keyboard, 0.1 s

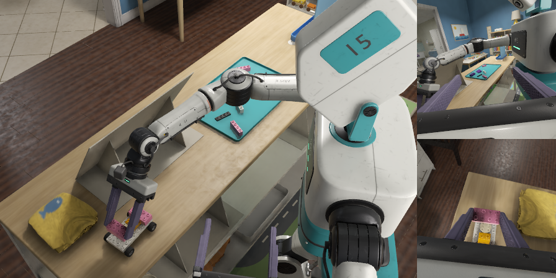R -240 1008 613, -31 83 -46, -82 1 57, 63. L 71 796 479, 15 7 99, 99 0 -15, 128. Base. Camera 1099, 0 73 68, 100 0 0

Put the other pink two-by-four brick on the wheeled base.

R> a1 f1 x10
